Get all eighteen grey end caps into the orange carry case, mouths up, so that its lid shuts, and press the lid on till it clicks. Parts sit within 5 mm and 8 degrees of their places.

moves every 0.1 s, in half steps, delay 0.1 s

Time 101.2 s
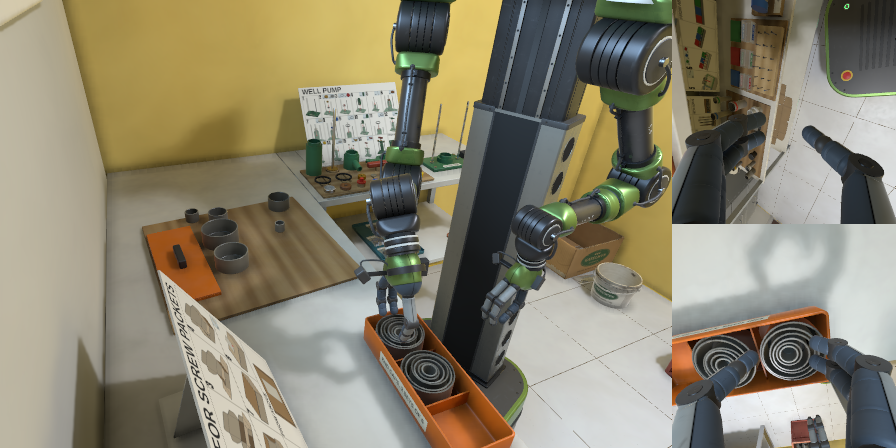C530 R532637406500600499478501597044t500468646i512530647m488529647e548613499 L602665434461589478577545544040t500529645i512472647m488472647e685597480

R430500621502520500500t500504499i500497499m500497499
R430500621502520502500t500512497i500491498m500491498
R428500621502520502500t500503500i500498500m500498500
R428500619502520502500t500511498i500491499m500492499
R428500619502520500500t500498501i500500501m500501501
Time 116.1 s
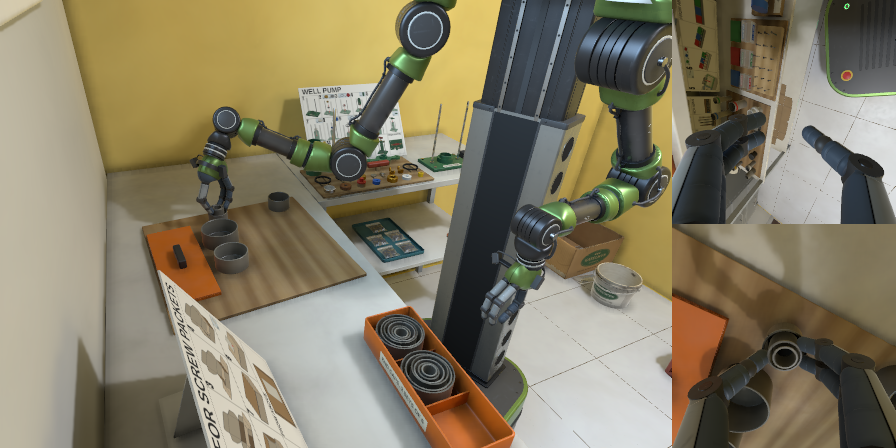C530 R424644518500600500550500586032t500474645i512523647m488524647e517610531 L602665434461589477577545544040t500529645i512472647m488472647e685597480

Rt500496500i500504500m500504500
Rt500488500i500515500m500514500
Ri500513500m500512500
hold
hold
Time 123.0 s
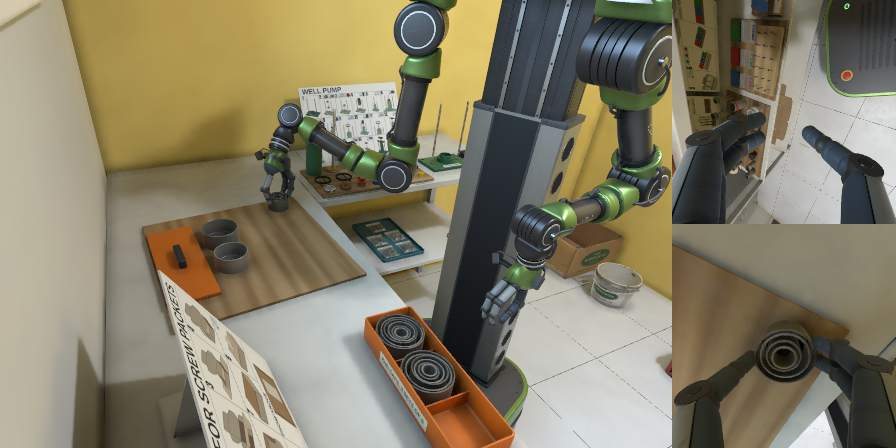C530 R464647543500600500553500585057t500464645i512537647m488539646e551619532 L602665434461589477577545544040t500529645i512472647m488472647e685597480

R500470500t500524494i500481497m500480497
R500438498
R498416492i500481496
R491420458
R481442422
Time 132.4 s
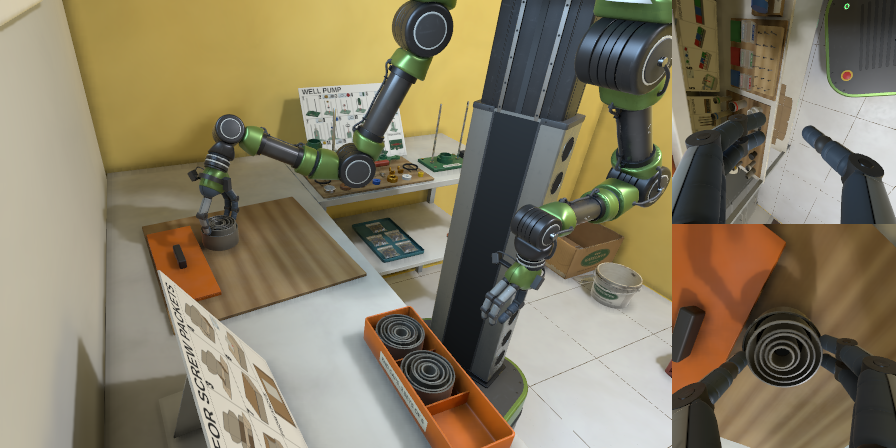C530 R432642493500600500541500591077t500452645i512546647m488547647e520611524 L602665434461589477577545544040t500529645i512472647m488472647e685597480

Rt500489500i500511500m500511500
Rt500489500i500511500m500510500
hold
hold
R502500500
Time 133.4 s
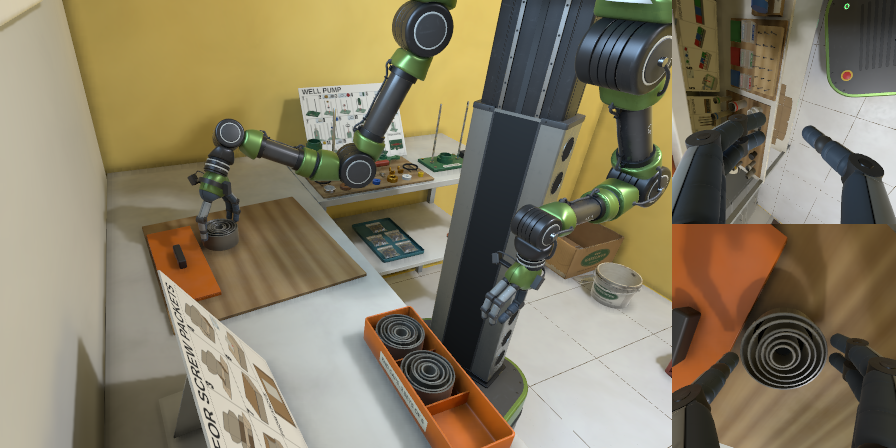C530 R432645492500600500541500591099t500441645i512557647m488557647e521612524 L602665434461589477577545544040t500529645i512472647m488472647e685597480

R502504502t500513500i500488500m500489500
Rt500500501i500488500m500489500
Rt500510501i500493501m500493501
R502500500t500523499i500486500m500486500
R502498500t500535496i500481499m500481499
R502486500t500532496i500480499m500479499
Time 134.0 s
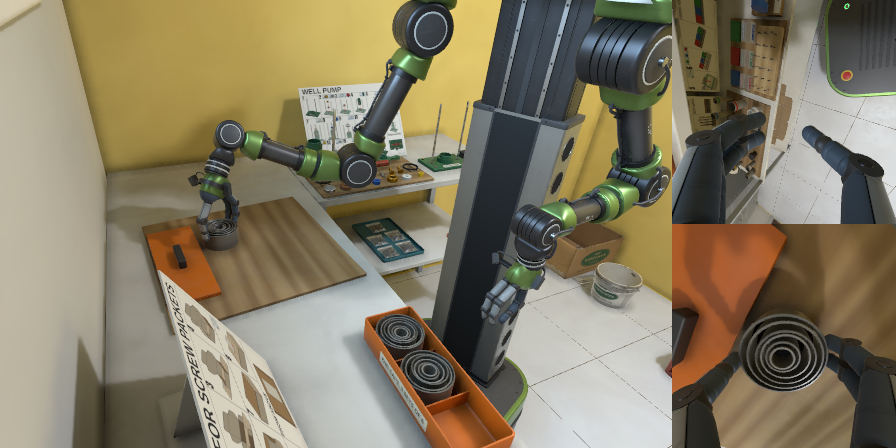C530 R432645493499600500541500591086t500447645i512551647m488551647e521612524 L602665434461589477577545544040t500529645i512472647m488472647e685597480

R502468500t500532496i500477499m500476499
R502434498i500476499
R508410492500498500500t500530497
R532414468500494500500
R559438437500490500500
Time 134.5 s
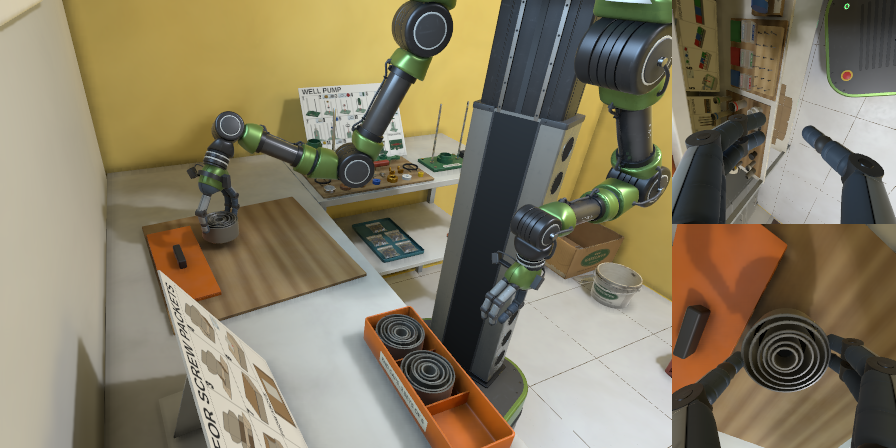C530 R432635492499600500541500591086t500449645i512552647m488552647e519611523 L602665434461589477577545544040t500529645i512472647m488472647e685597480

R583468413500486500500
R595484403500484500500
R596492399500484500500
R596496399500484498500
R594498399500484498500
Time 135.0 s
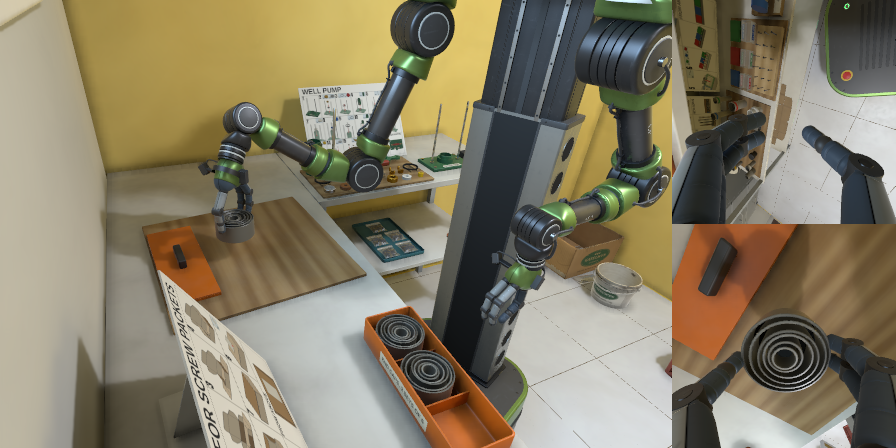C530 R449630474499600500531500595086t500449645i512552647m488552647e527613518 L602665434461589477577545544040t500529645i512472647m488472647e685597480

R594498399500482500500
R596498399500482500500
R596496399498482500500
R596496399498484498500
R594496399498484498500
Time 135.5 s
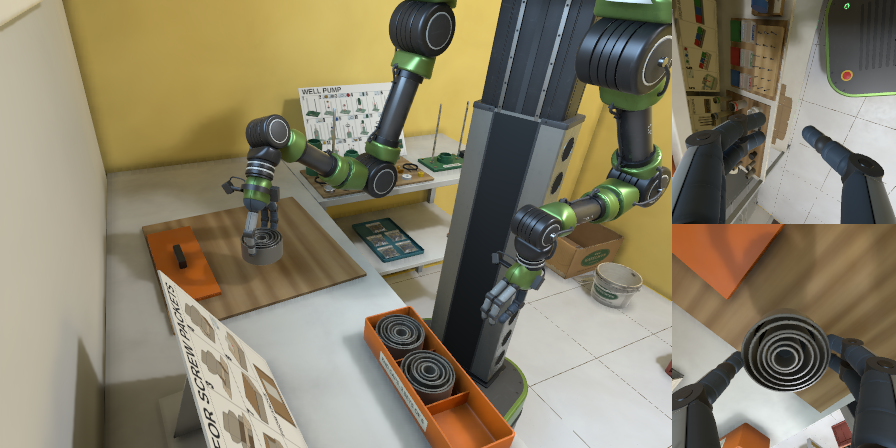C530 R471630450499600501518500598086t500449645i512552647m488552647e535615514 L602665434461589478577545544040t500529645i512472647m488472647e685597480

R594498399498484500500
R594498399500484500500
R596496401500484500500
R596496401500482500500
R594496399498482500500
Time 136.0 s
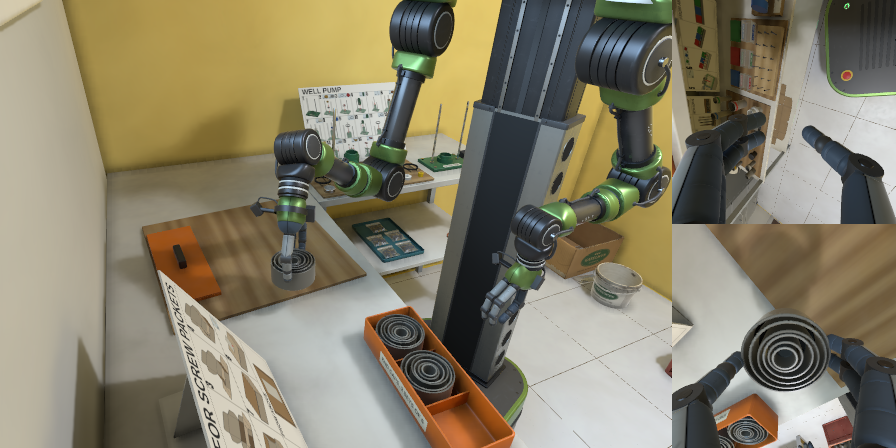C530 R489630431499600501508499600086t500449645i512552647m488552647e538614507 L602665434461589478577545544040t500529645i512472647m488472647e685597480

R594498399498482498500
R594496399498484498500
R594496401498484498500
R596496401498484500500
R594496401498484500500
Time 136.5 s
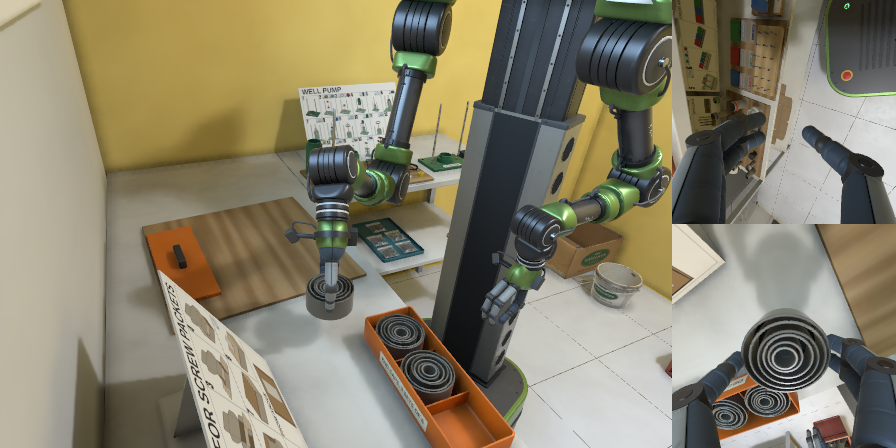C530 R511630407500600501494499600086t500449645i512552647m488552647e541611496 L602665434461589478577545544040t500529645i512472647m488472647e685597480

R594496401498484500500
R594496401498484500500
R594496401498482500500
R594496401498482500500
R594496401498482500500
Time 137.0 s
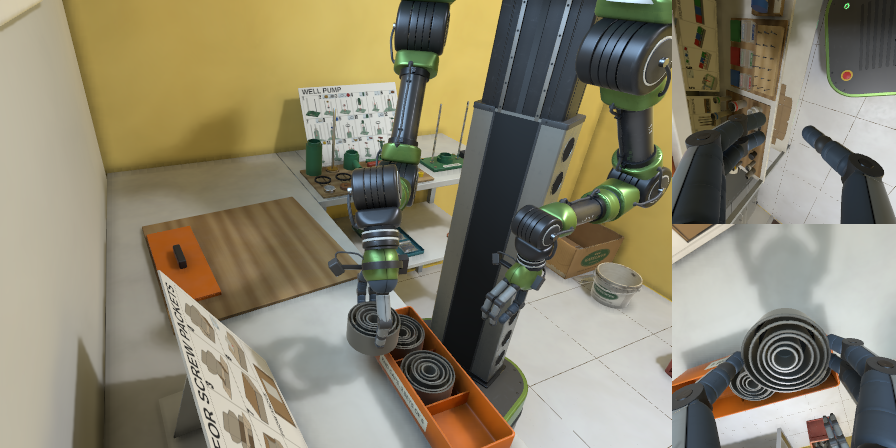C530 R529630388499600501483499599086t500449645i512552647m488552647e545604482 L602665434461589478577545544040t500529645i512472647m488472647e685597480

R594496401500484500500
R594496401500484498500
R592496401498484498500
R589496405498484498500
R581496413498486500500
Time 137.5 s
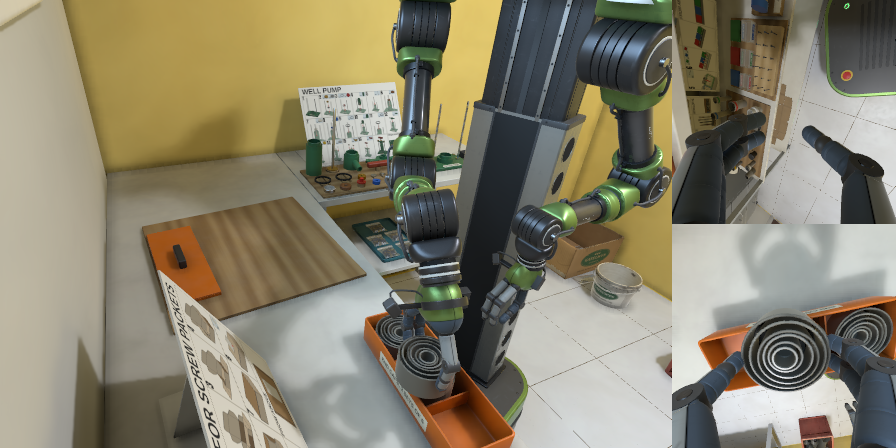C530 R549630366500600501471499596086t500449645i512552647m488552647e551592465 L602665434461589478577545544040t500529645i512472647m488472647e685597480

R563498433498488500500
R543500455
R522502478
R510498492
hold
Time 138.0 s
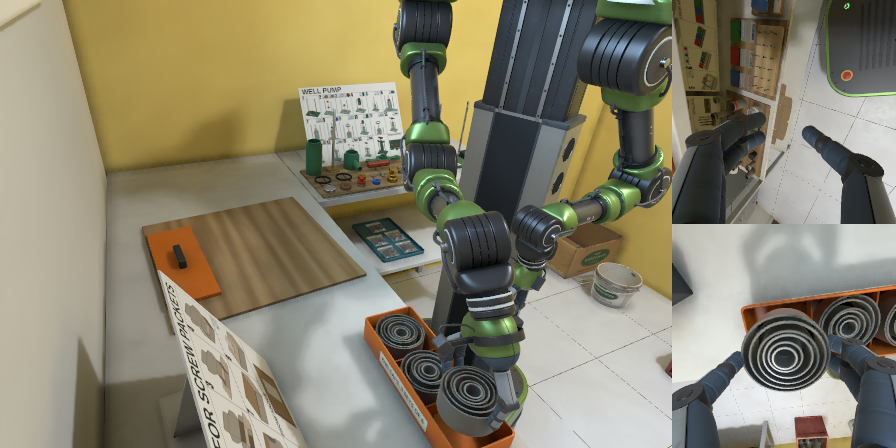C530 R560631354499600501465499594086t500449645i512552647m488552647e555583457 L602665434461589478577545544040t500529645i512472647m488472647e686597480

hold
hold
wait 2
R498496504
R496496504
hold
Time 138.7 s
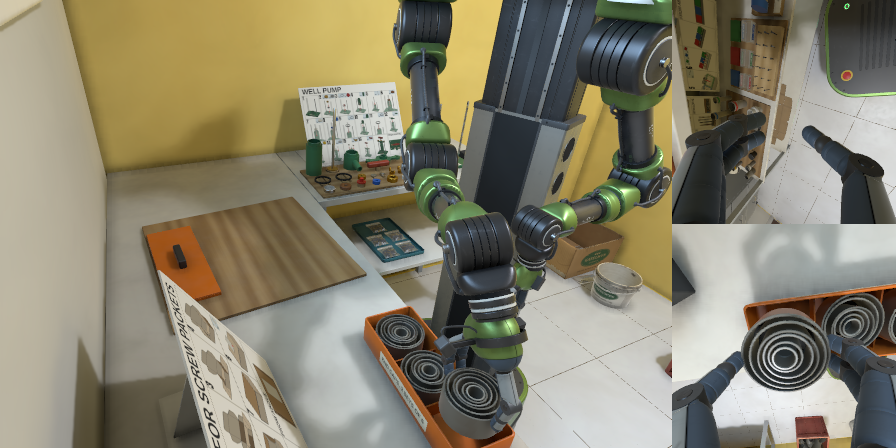C530 R560631354500600500465500594086t500449645i512552647m488552647e555584457 L602665434461589478577545544040t500529645i512472647m488472647e686597480

hold
hold
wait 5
R500506502
R500518500
R500530500
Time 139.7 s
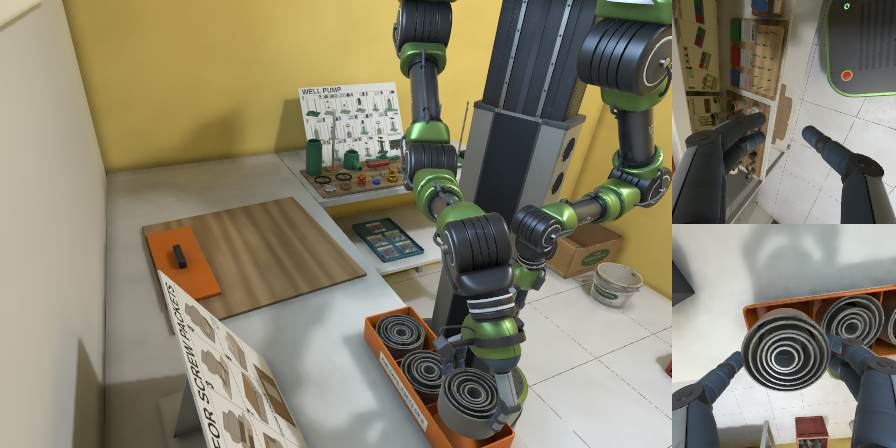C530 R559633354500600500465500594086t500449645i512552647m488552647e555584457 L602665434461589478577545544040t500529645i512472647m488472647e686597480

R500536502
R500536502
R500532504
R500524504
R500518504t500523499i500481500m500481500
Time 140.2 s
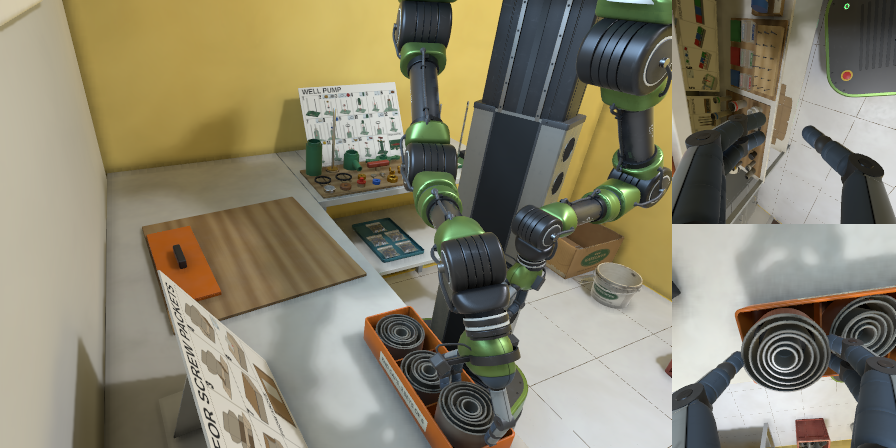C530 R559640354500600500465499594086t500449645i512552647m488552647e555584457 L602665434461589478577545544040t500529645i512472647m488472647e686597480

Rt500508500i500494500m500494500
Rt500499500i500501500m500501500
Rt500498500i500502500m500502500
Rt500497500i500503500m500503500
Rt500496500i500504500m500504500
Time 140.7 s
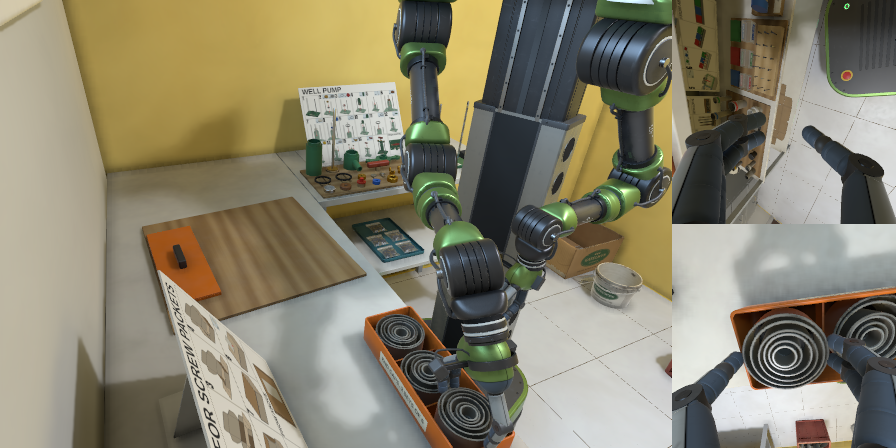C530 R559641354500600500465500594091t500447645i512554647m488555647e555584457 L602665434461589478577545544040t500529645i512472647m488472647e686597480

Rt500493500i500504500m500504500
Rt500495500m500502500
hold
hold
R498496504
R492486508
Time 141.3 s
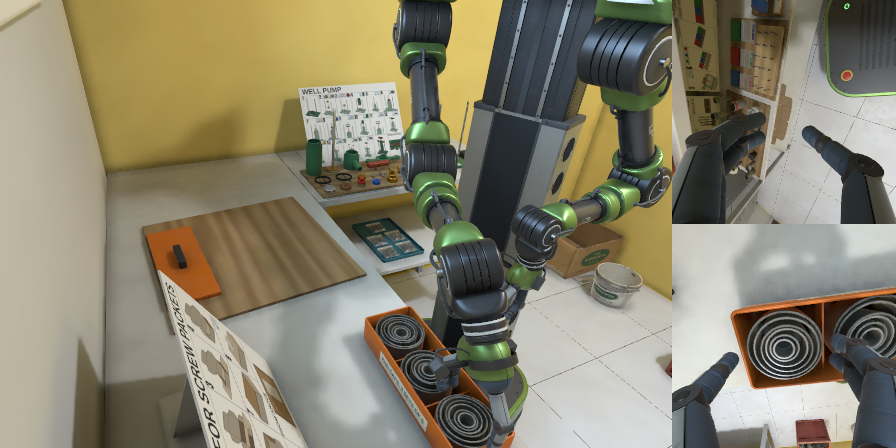C530 R559641354500600500465500594100t500441645i512558647m488558647e555584457 L602665434461589478577545544040t500529645i512472647m488472647e685597480

R482478516498498500500t500505500i500496500m500496500
R457476535t500506500i500495500m500495500
R429482557500498500500t500506500i500495500m500495500
R405490575500498500500t500505500i500495500m500495500
R393496586t500505500i500497500m500497500
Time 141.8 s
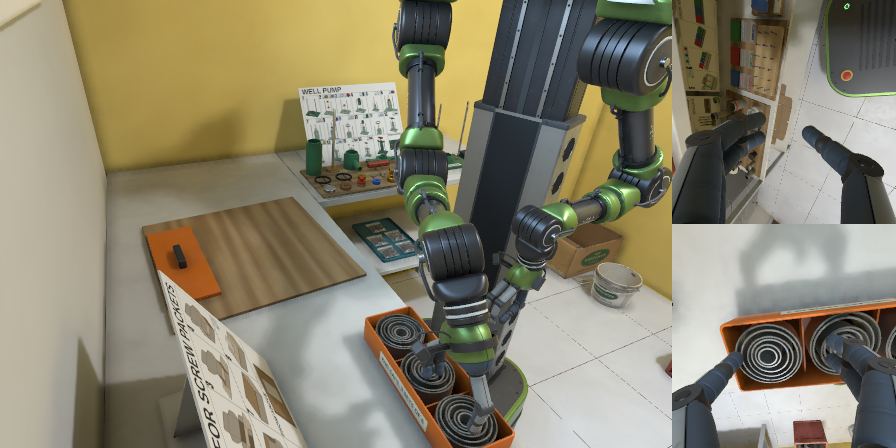C530 R549637362500600499464500593088t500447645i512552647m488553647e550591464 L602665434461589478577545544040t500529645i512472647m488472647e685597480

R387498590500496500500t500511500i500493500m500493500
R385498592502496500500t500500501i500499500m500499500
R385498592502496500500t500497500
R385500592
R385500590502498500500t500498500
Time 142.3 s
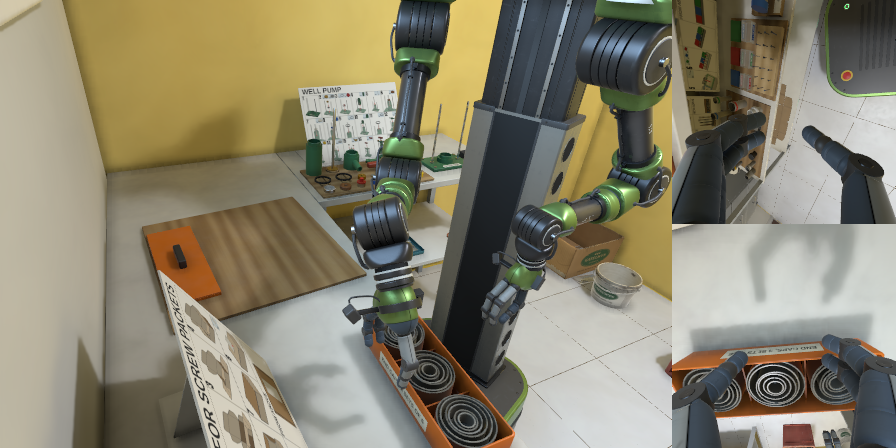C530 R523637382500600499462500592084t500449645i512550647m488550647e541601478 L602665434461589478577545544040t500529645i512472647m488472647e685597480

R387500590502496500500
R387498590
R387498592500496500500
R385498592
R385498592500496500500
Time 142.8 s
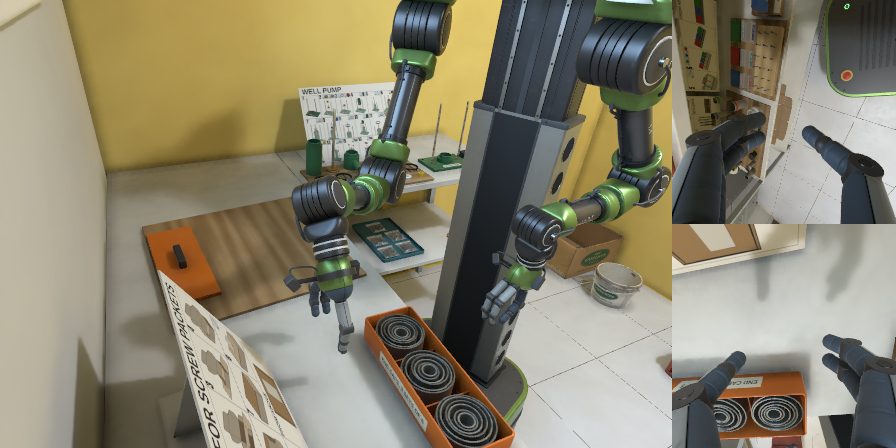C530 R501637399500600499460501592084t500449646i512550647m488550647e533606488 L602665434461589478577545544040t500529645i512472647m488472647e685597480

R385500590
R387498590
R387498590502498500500
R387498590502496500500
R385498590
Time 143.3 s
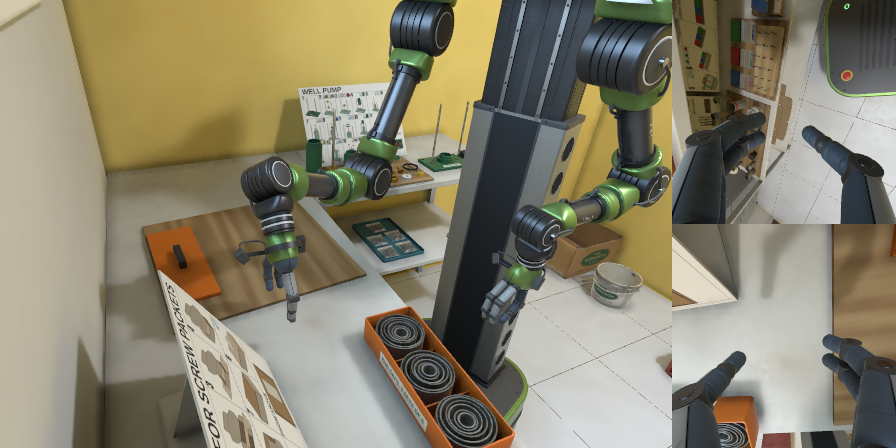C530 R474637419500600500457500590084t500449646i512550647m488550647e524606495 L602665434461589478577545544040t500529645i512472647m488472647e685597480

R387498590500496502500
R387500590
R387500590
R385498590500498500500
R387498590502496500500
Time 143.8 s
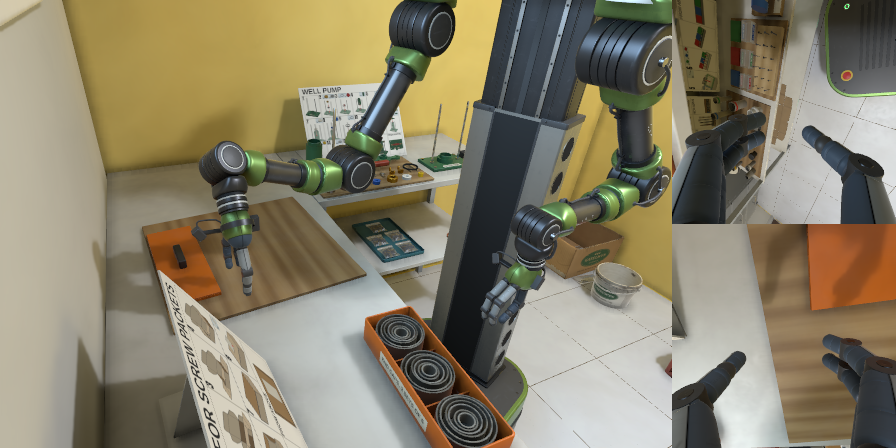C530 R450637437500600499456501590084t500449646i512550647m488550647e513603500 L602665434461589478577545544040t500529645i512472647m488472647e685597480

R387498590
R387498590
R387498590500498500500
R389498590500496502500
R393498586
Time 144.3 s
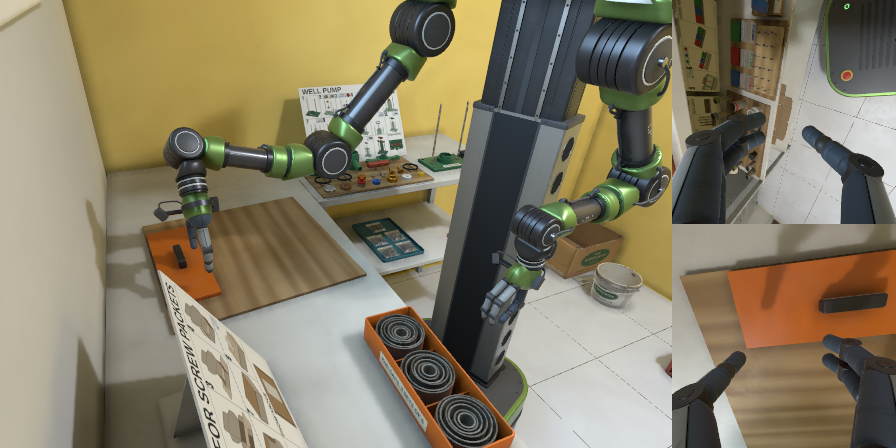C530 R426638456500600500454500589084t500449646i512550647m488550647e498594504 L602665434461589478577545544040t500529645i512472647m488472647e685597480

R403500580500496502500
R425506561
R451512541
R476512520
hold
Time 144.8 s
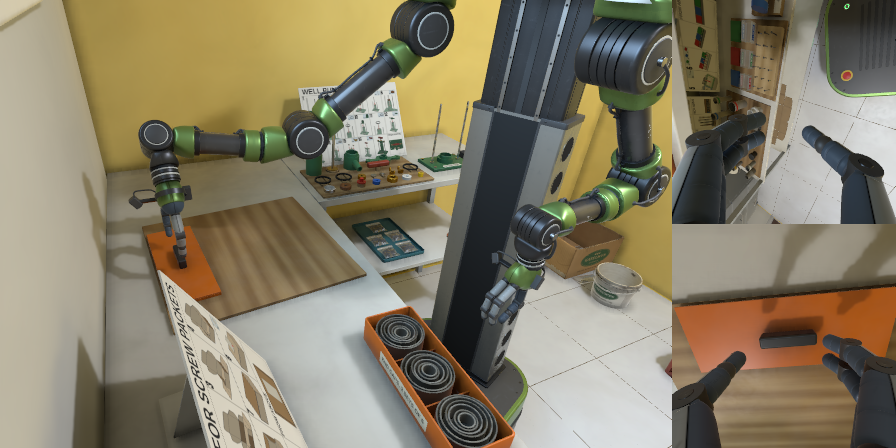C530 R413640466500600499452501588084t500449646i512550647m488550647e487585508 L602665434461589477577545544040t500529645i512472647m488472647e686597480

hold
hold
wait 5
R504498498
hold
hold
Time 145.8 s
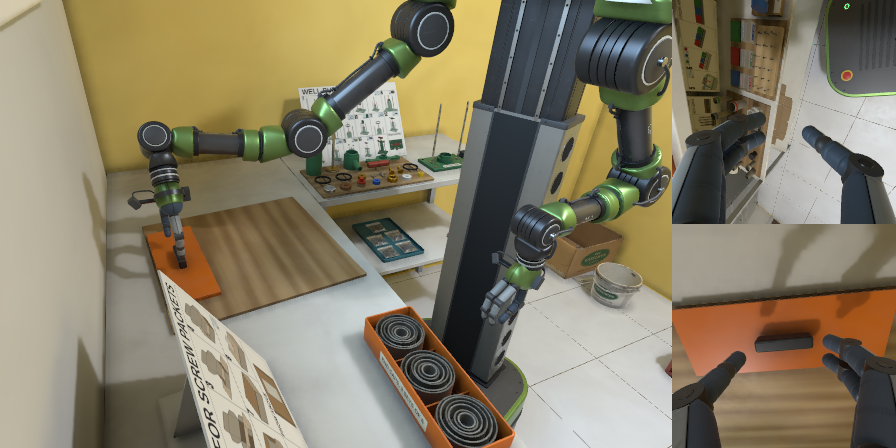C530 R413640466500600500452500588084t500449646i512550647m488550647e487585508 L602665434461589477577545544040t500529645i512472647m488472647e686597480

hold
hold
R504508502
R504520502
R504534502
R502540502
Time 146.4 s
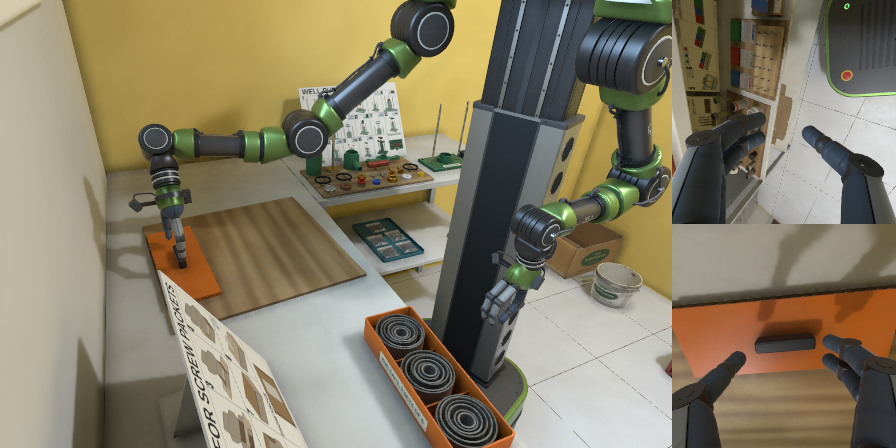C530 R413644466500600500452500588084t500449646i512550647m488550647e487585508 L602665434461589477577545544040t500529645i512472647m488472647e686597480

R502540500
R502534500t500504500i500496500m500496500
R502522500t500505500i500495500m500495500
R502512500i500495500m500495500
Rt500505500i500495500m500501500
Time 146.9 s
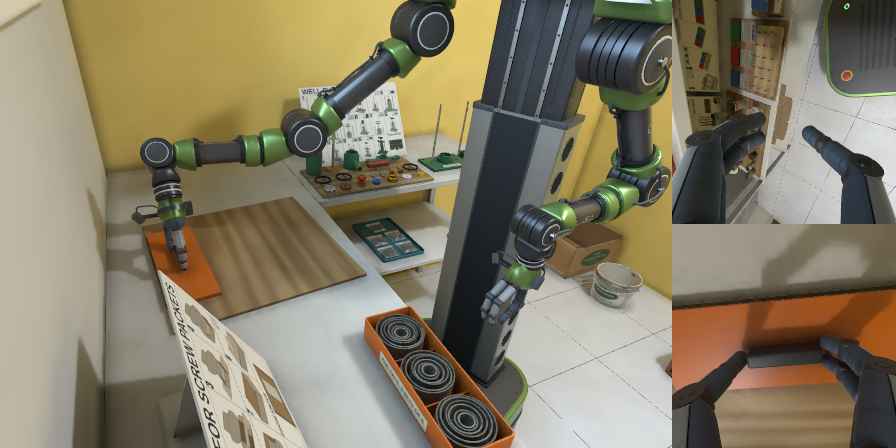C530 R413650466500600500452500588077t500452646i512546647m488547647e487584508 L602665434461589477577545544040t500529645i512472647m488472647e686597480

Rt500503500i500497500m500497500
Rt500510500i500493500m500492500
R502498500t500516498i500488499m500486499
R502486500t500517498i500486499m500486499
R502468500t500518498i500485499m500484499
R504436500
R512412496i500485499
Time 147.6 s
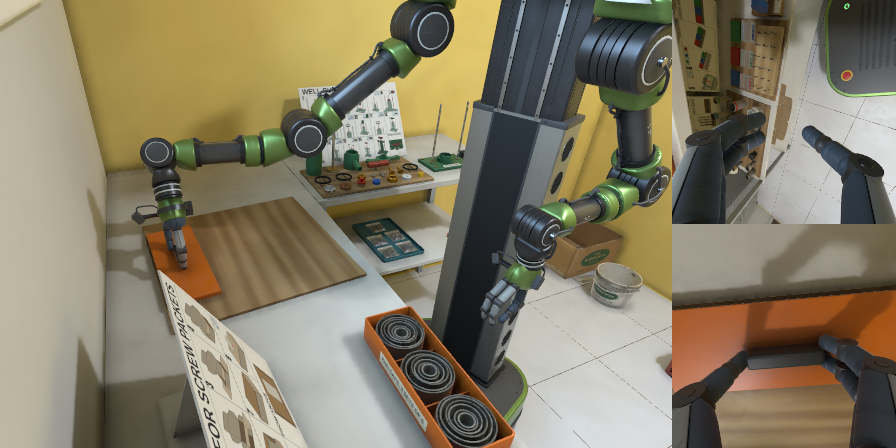C530 R413646466500600500452500588074t500455645i512545646m488546646e487585508 L602665434461589477577545544040t500529645i512472647m488472647e686597480

R544418479500502500500
R577440459
R607472442
R619486434500502500500
R625494434
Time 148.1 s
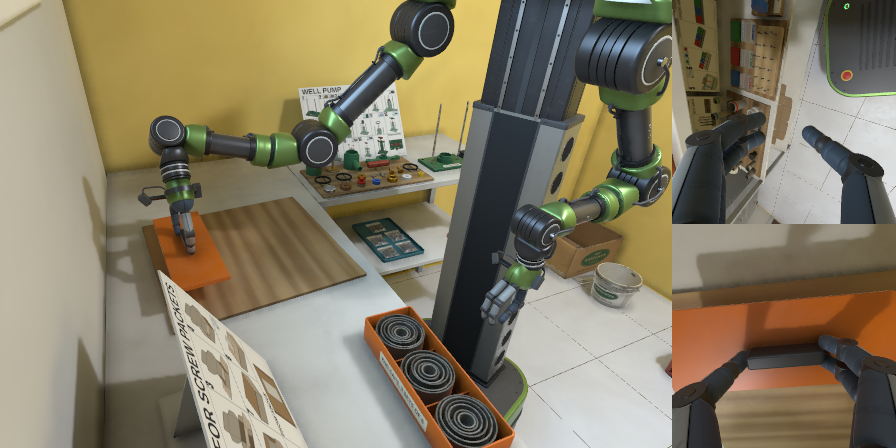C530 R425635459499600500453500588074t500455645i512545646m488546646e498595506 L602665434461589477577545544040t500529645i512472647m488472647e686597480

R625498434500504498500
R623498434
R623498434
R623498434500502500500
R623498434
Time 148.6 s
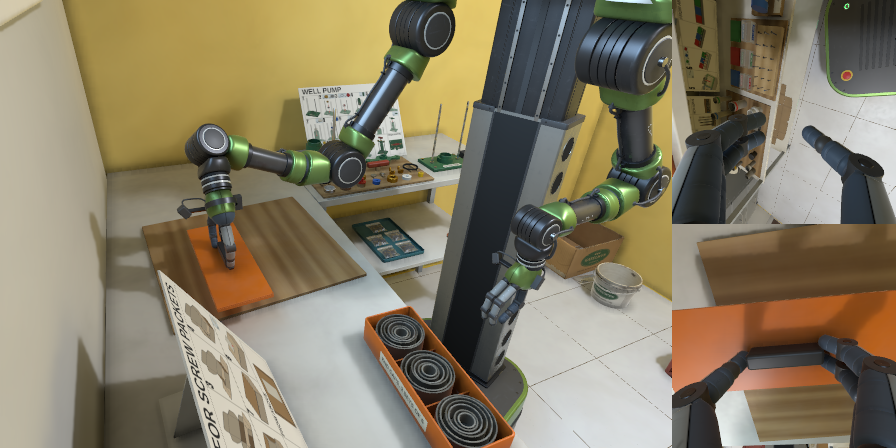C530 R451634445500600500455500589074t500455645i512545646m488546646e515605504 L602665434461589477577545544040t500529645i512472647m488472647e685597480

R623498434500504500500
R623498436
R623498436
R621498436500502498500
R621498434
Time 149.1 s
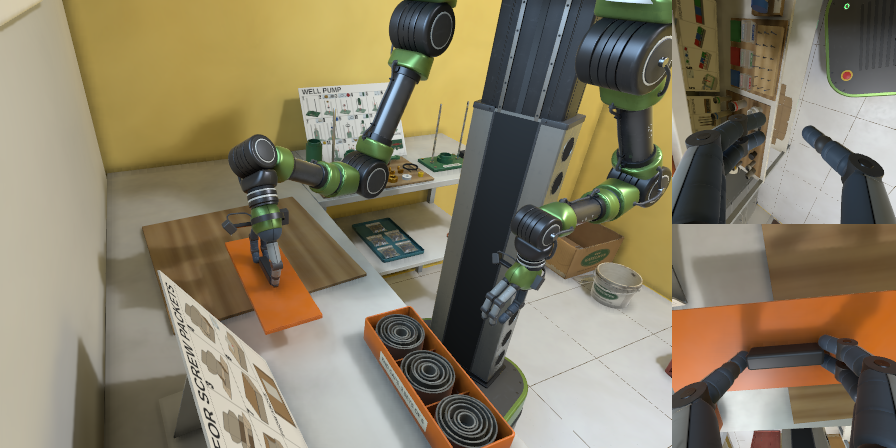C530 R477634431499600501457499590074t500455645i512545646m488546646e529610503 L602665434461589478577545544040t500529645i512472647m488472647e685597480

R621498434498504498500
R623500436
R623498436
R623498436500502500500
R621498436500502500500
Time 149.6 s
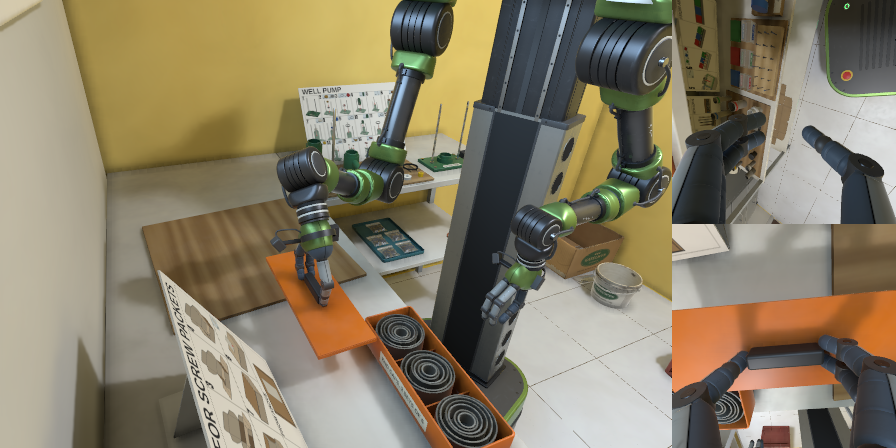C530 R502635417500600500459500591074t500455645i512545646m488546646e538612500 L602665434461589478577545544040t500529645i512472647m488472647e685597480

R621498436
R621498436498502500500
R623496436498502500500
R623496436498504500500
R617496438
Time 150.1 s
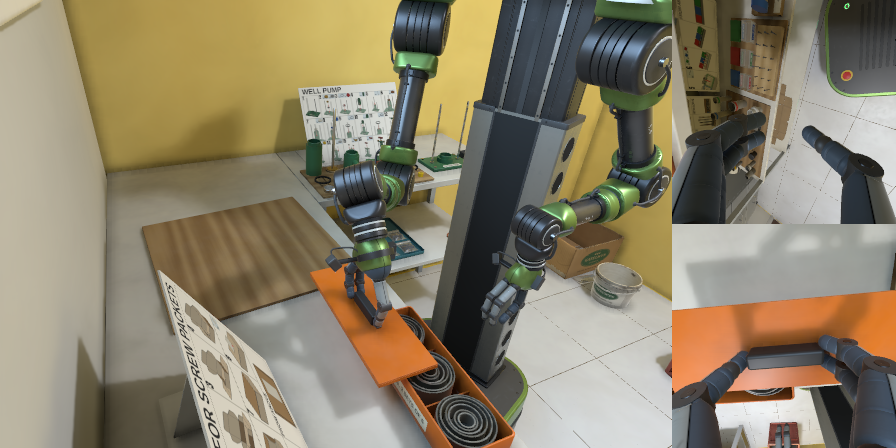C530 R531635402499600501461499592074t500455645i512545646m488546646e546611495 L602665434461589478577545544040t500529645i512472647m488472647e685597480

R605498444
R581500457
R558502471
R532502486
hold
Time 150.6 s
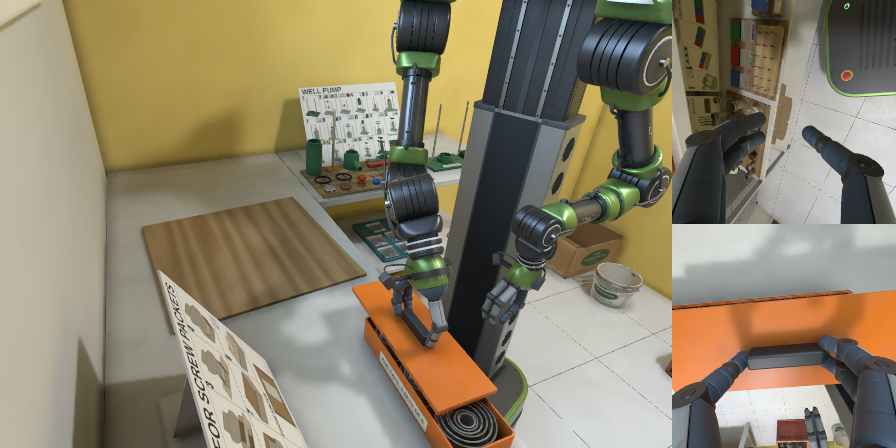C530 R547635393499600500461499592074t500455645i512545646m488546646e551609490 L602665434461589478577545544040t500529645i512472647m488472647e685597480

hold
hold
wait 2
R500498502500502500500
hold
hold
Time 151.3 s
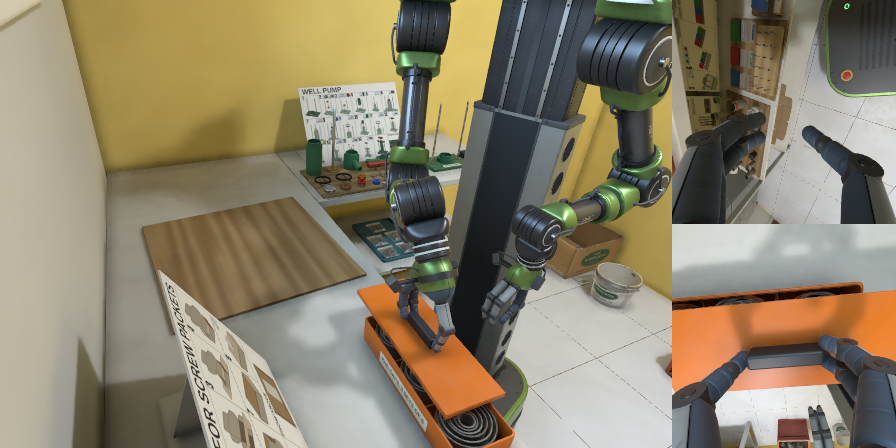C530 R548635393500600500462500592074t500455645i512545646m488546646e551609490 L602665434461589478577545544040t500529645i512472647m488472647e685597480

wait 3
R498498504
hold
hold
R502500494498498500500
R506502480496498500500
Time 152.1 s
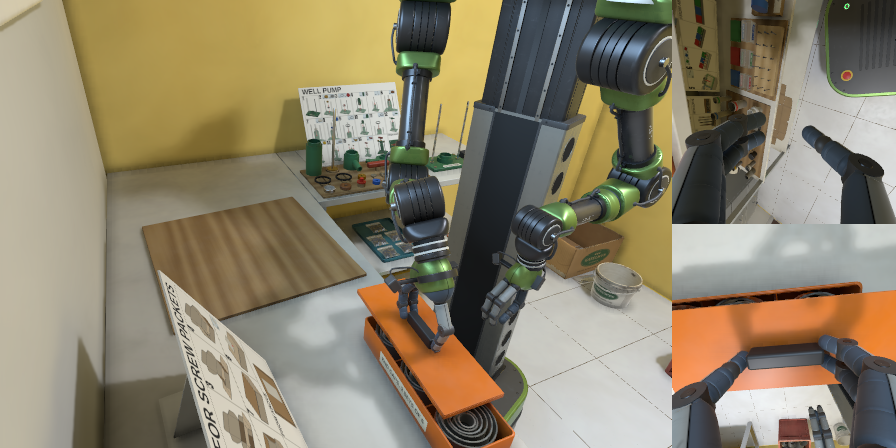C530 R547635393500600500462500593074t500455645i512545646m488546646e551609490 L602665434461589478577545544040t500529645i512472647m488472647e685597480

R511504462494498502500
R513504450
R511504448494500504500
R509504454496500504500
R505504464
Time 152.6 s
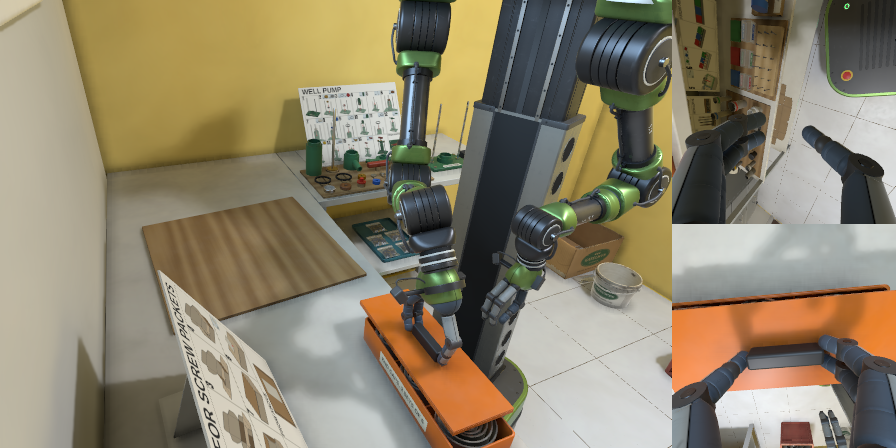C530 R549637384498600497461502592074t500455645i512545646m488546646e552606484 L602665434461589478577545544040t500529645i512472647m488472647e685597480

R502502474
R500500480
R498498486498500500500
R496498490
hold
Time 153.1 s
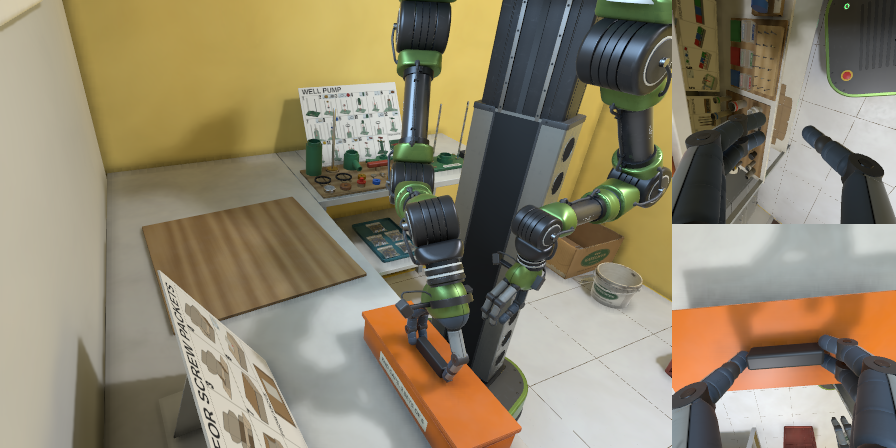C530 R550638379497600496461502592074t500455645i512545646m488546646e552604480 L602665434461589478577545544040t500529645i512472647m488472647e685597480

R496502498500500496500
R496504500502500494500
R496506500504500494500
R498508500506500496500
R500508502
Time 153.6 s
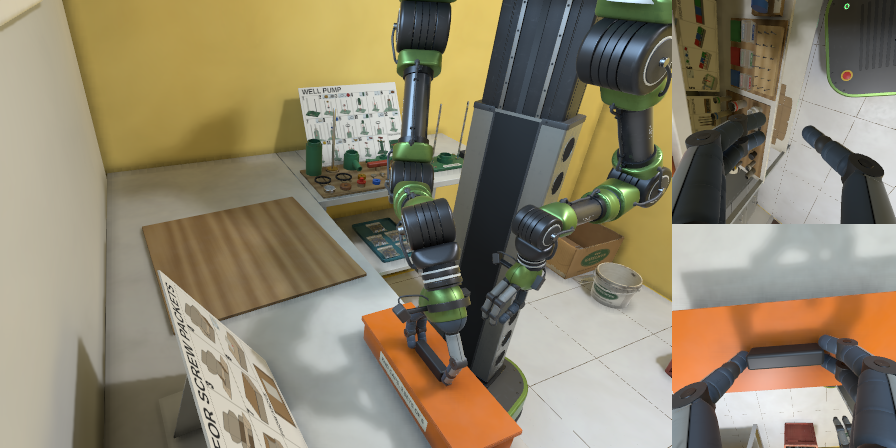C530 R549639378500600498461502592074t500455645i512545646m488546646e551603479 L602665434461589478577545544040t500529645i512472647m488472647e685597480

R500508504504500500500
R500504504
hold
hold
hold
hold
